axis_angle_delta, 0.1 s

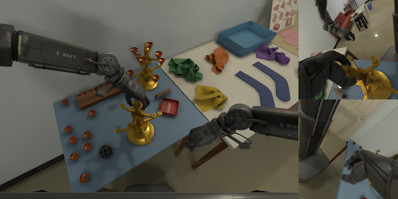R 293 -181 182, 0 0 -100, -26 97 0, 20, tips 13 23 105, 20 56 105, 5 56 106, -8 34 55, -18 33 50. L 428 48 265, 0 1 -100, 23 97 1, 36, tips 13 -15 104, 20 -64 105, 5 -64 105, -8 -34 55, -18 -33 50. Base. Head 0 54. Camera 127 0 730, 58 0 -81, 0 -100 0

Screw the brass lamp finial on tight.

right position: 0.0 0.0 0.0; gripper: 2.1; thumb: 0.0 0.0 0.0; index: 0.0 0.0 0.0; middle: 0.0 0.0 0.0; ring: 0.0 0.0 0.0; little: 0.0 0.0 0.0
left position: 0.0 0.0 0.2; rotation: -0.03 0.00 1.00 14.7; gripper: 3.6; thumb: 0.0 0.0 0.0; index: 0.0 0.0 0.0; middle: 0.0 0.0 0.0; ring: 0.0 0.0 0.0; little: 0.0 -0.1 0.0
base: 0.0 0.0 0.0
head: 0.1 0.0
